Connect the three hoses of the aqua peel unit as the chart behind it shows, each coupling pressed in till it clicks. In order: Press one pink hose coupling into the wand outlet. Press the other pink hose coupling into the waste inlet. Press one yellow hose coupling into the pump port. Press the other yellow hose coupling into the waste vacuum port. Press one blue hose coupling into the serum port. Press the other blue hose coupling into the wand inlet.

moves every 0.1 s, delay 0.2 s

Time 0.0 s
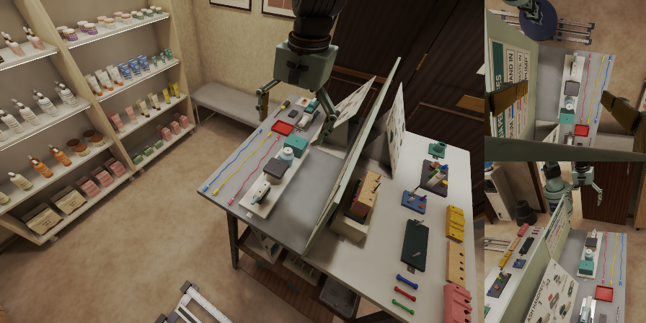C548 R537602378500600500418500558176e544450281

hold
B500505500
B500517500
B500532500
B499541501
B499539501
B500528500
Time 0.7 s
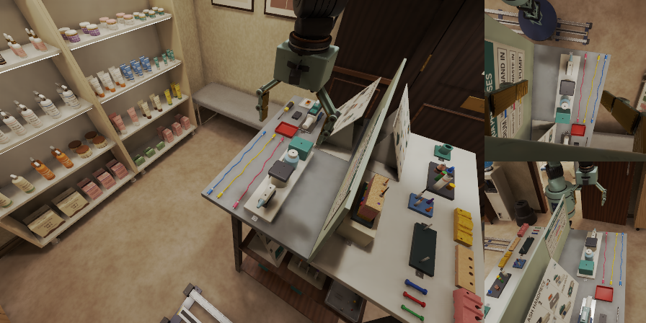C548 R537602378500600500418500558176e544449281

B500513500
hold
hold
hold
hold
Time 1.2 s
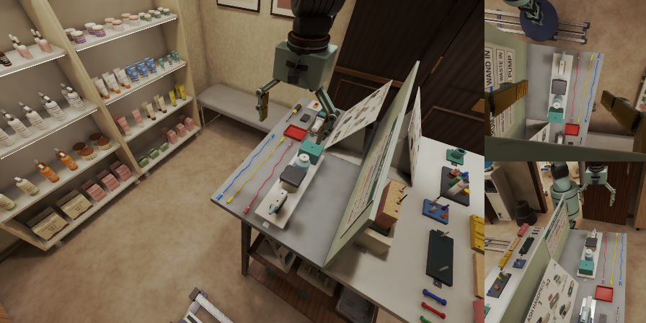C548 R537602378500600500418500558176e544450281

hold
hold
R497505509497495502500
R494509518495489503500
R495512521492486504500
R495508514491484504500
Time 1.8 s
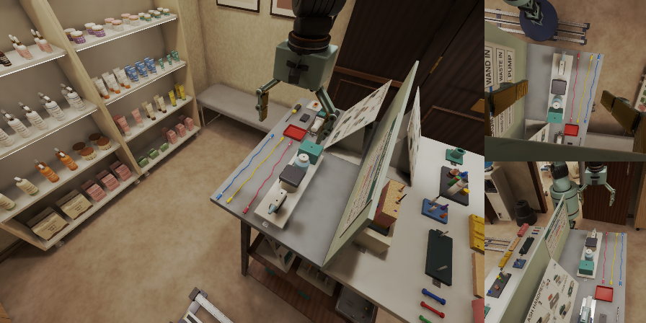C548 R535603382498600496414500551176e544452287

R496507513491484504500
R496508513491484504500
R496508513491484503500
R497507512491484502500
R496508513490484502500
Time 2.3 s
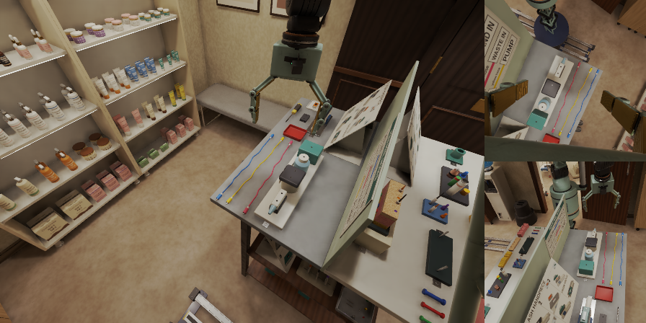C548 R533607389495597478403500522176e543464306

R496508514490484501500
R496508513490484500500
R496508512490483499500
R497508513490483498500
R497508513490484498500
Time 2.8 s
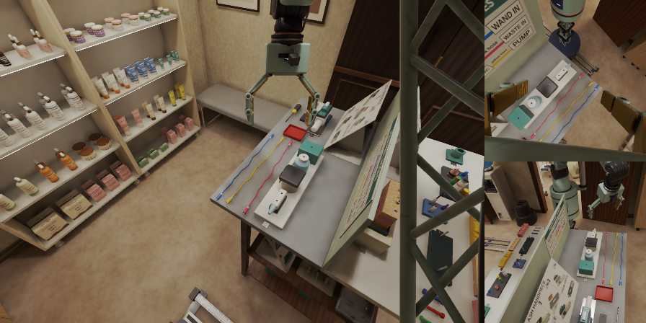C548 R531611396503592461400500491176e538480324

R496508513490484497500
R496508513490483496500
R496508513491483495500
R496507512491483495500
R497508513491483494500
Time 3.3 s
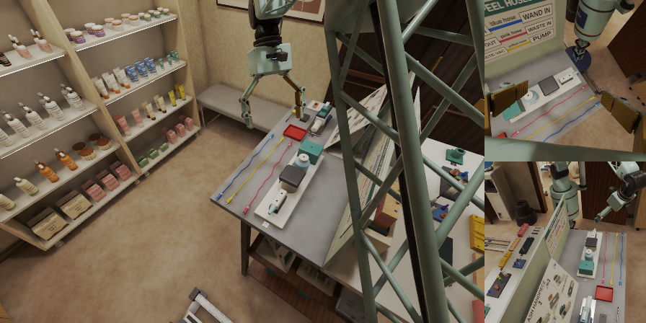C548 R530614403519584449407499464176e529498339

R497508513492483493500
R496508513492483493500
R496507513492483492500
R497508514493483491500
R496507513493482491500
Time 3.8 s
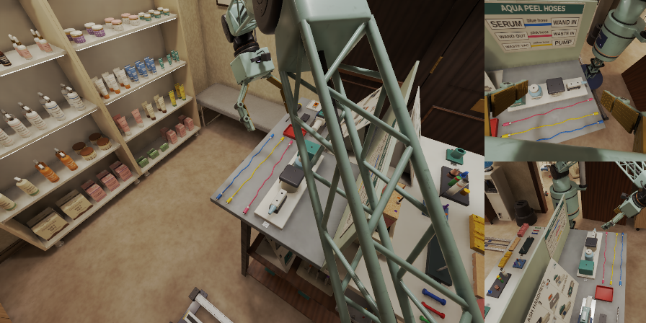C548 R528617410542573446422499437176e516515348

R497506513494482491500
R496508515495482490500
R496509517496484491500
R494509519497486492500
R497507513498491494500
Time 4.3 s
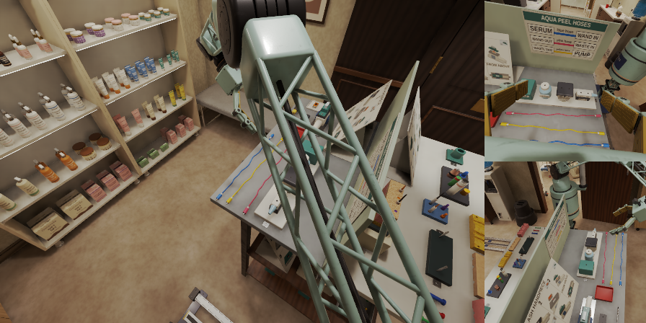C548 R526621417566560455445499417176e502528352

R498503504
hold
hold
R497507491501497502460
R494514482502494504460
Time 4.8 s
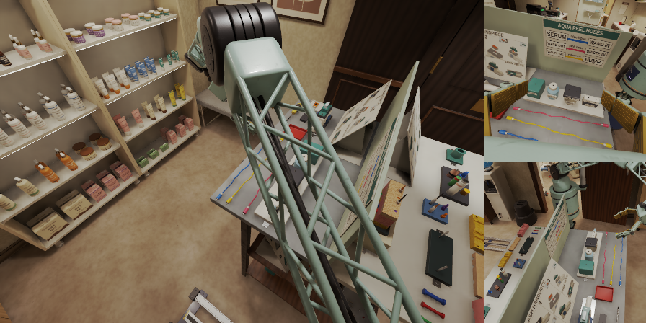C548 R525623422574554460453500412176e499532352

R492515477504490507460
R491515479505487511460
R492513479504486513460
R493511480504486514460
R492511482503487515460
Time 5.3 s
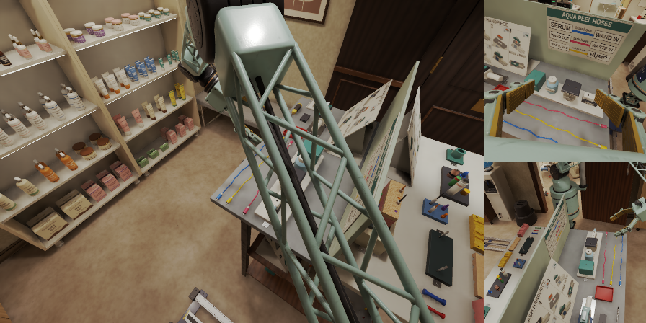C548 R522631412574562476469500405137e496511339

R493510481502487515460
R493511481501486515460
R493511480500486515460
R492511480499487515460
R493511481499487514500
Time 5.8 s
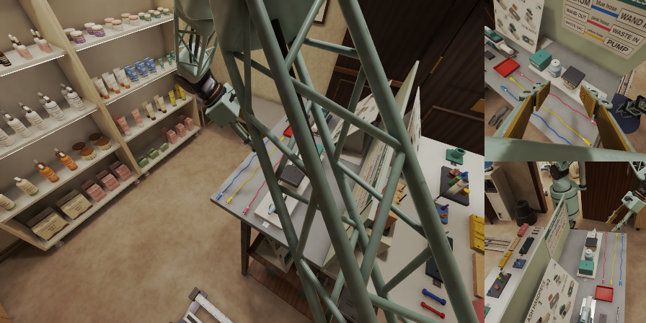C548 R517638401561579500499500400058e500489323

R493511481498486514500
R493511480497486514500
R494512481496487514500
R494512481496487513500
R494512481495486513500
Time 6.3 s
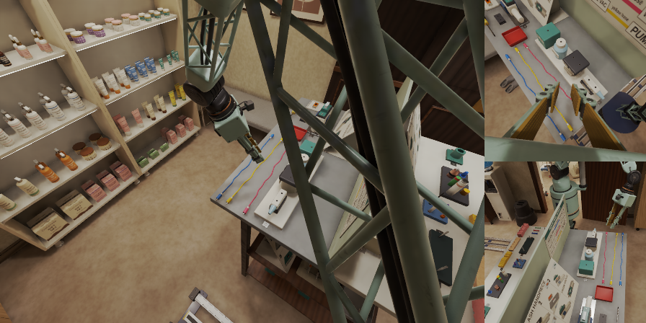C548 R513645390540591511526500403032e508476312

R493512481495486513500
R494513481494486512500
R494513481493486512500
R494513481492486511500
R495513483492486511500
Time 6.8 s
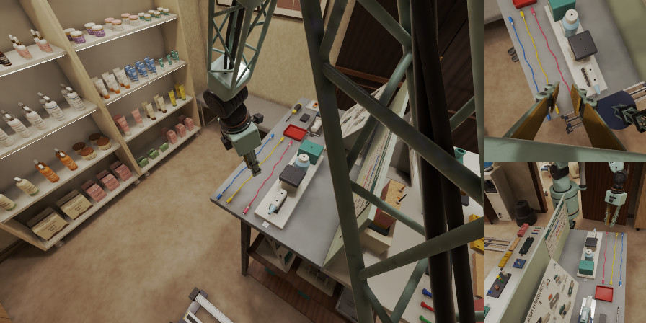C548 R510651380520597511549500413032e515470309

R495514483492487510500
R495514483492487510500
R494516483491487510500
R495516484490486509500
R494518485489486509500
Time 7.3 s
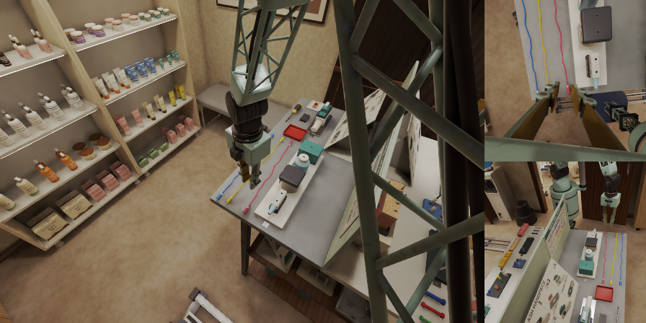C548 R507658370502600502570500428032e521472313

R494521484490486508500
R495525487492489506500
R497524491494494505500
R498515496
R499505499499499501500
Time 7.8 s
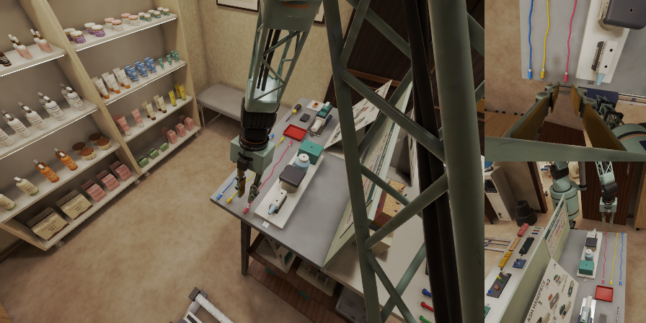C548 R504669362492599486584499446032e523481324

hold
R500500500
hold
hold
R502510504500500500496
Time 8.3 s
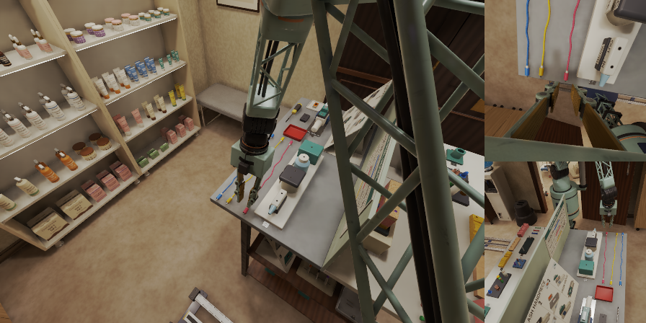C548 R504672362490598484585500448032e523483325

R504521507
R504529507
R503530505
R502528503
R501524502501500500493
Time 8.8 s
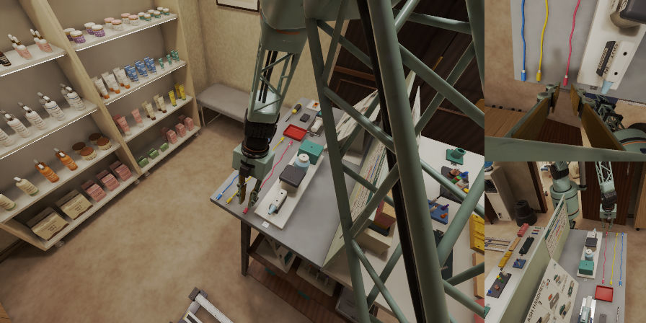C548 R505683364490598483585499448028e523491333

R500517500
R500512500
R500506500
hold
hold
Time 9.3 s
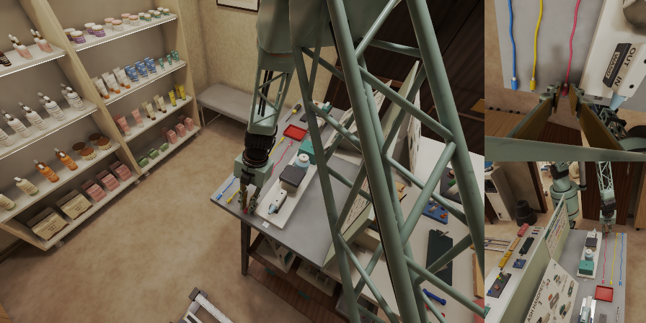C548 R505692365490598483585499448021e522498338

R500500500500501500479
hold
hold
hold
hold
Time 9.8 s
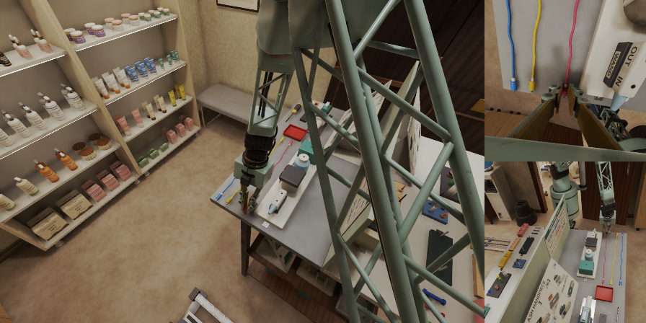C548 R505692365490598483585500447014e522498338

hold
R496490503501500500500
R492480506502501499500
R488474508505505497500
R487475508508510494500
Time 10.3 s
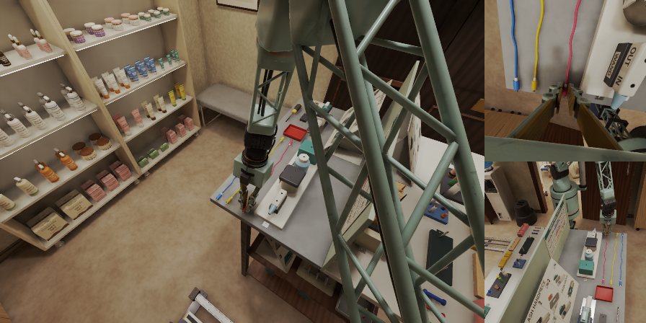C548 R503686367491599486584500446013e521495335

R488479507509511493500
R490484506509511492500
R492489506508510493500
R492489505507508493500
R493489505506508493500
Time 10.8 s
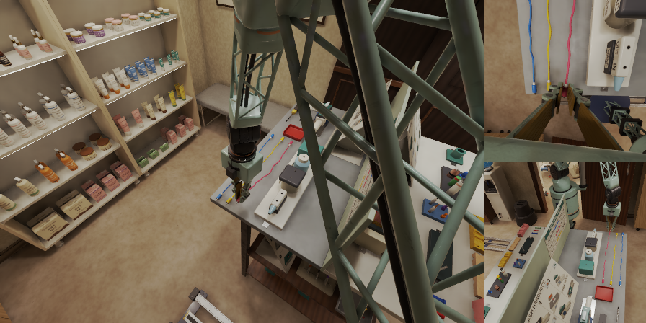C548 R498677370500600501573500431013e513484324

R493490505506508493500
R493489506506509492500
R493489507506510491500
R494487509507511490500
R495486511507511489500
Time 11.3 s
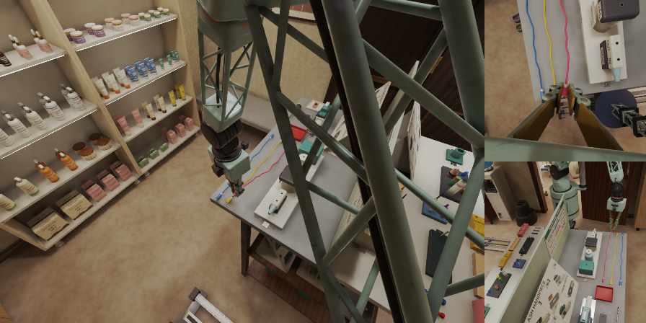C548 R494671373514599510560500420013e503481317

R498485513507512488500
R502486513507513487500
R507488511507513486500
R511489508507512486500
R515492506506512485500
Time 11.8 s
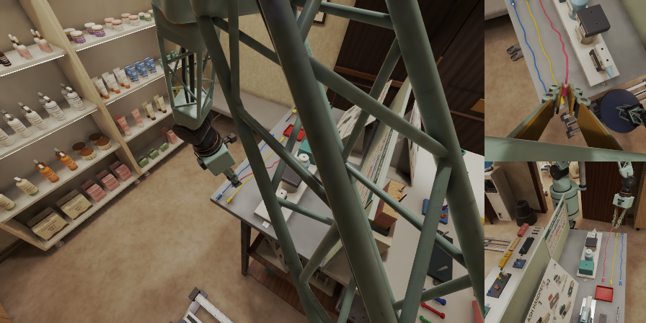C548 R495663380538591516538500407013e493483314

R517494503504513485500
R517496501504513485500
R518497500503513485500
R518498500502513484500
R518499499501513484500
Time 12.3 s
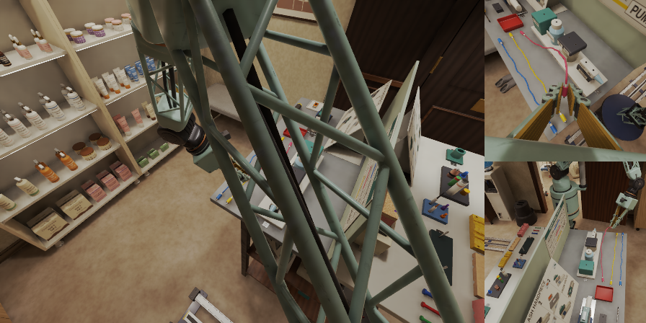C548 R504660381562578509515500401013e485492319

R518500498501513484500
R518500497500513485500
R518502497499513485500
R518502497498513485500
R518503496498513484500
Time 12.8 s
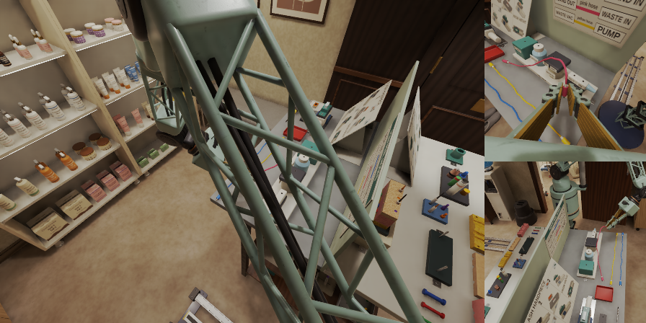C548 R512659381578562494493500400013e480508329

R518503496497513485500
R518504496496513485500
R519504496495513485500
R519505496495513485500
R519505495494513486500
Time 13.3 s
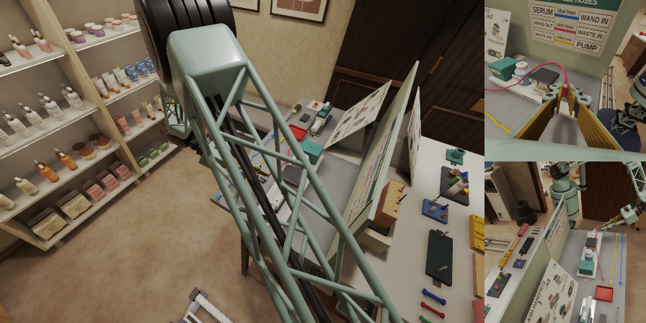C548 R522660379587541472469500405013e480529343

R523507493493512487500
R527510491494511488500
R525512489496507492500
R519511490
R510506493
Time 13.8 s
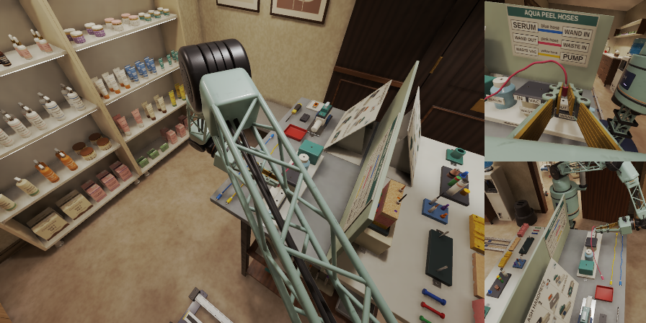C548 R534664375585520452450501413013e488549354

hold
hold
R500500500
R501501500499501500500
R500503500499501499500
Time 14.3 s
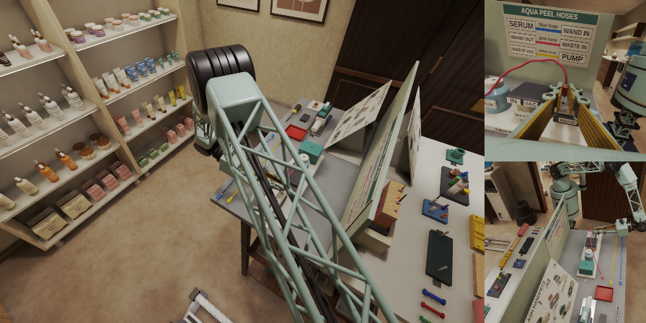C548 R536666374585520452451500413013e489550355

R499506500499500498500
R499508501499499498500
R499508501
R500507500
R500506499
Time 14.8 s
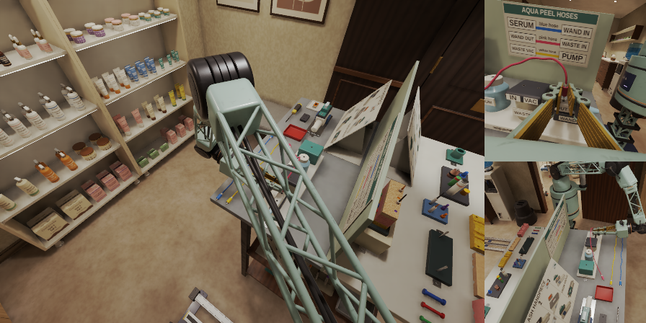C548 R536669374586517451451500413013e488555356

R500505500
R500505500
R500506500
R500507500
R500507500
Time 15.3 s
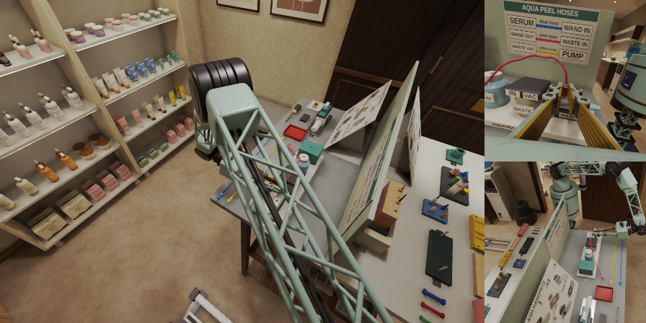C548 R536672374586516451451500413013e488557357

R500508500
R500508500
R500506500
hold
hold
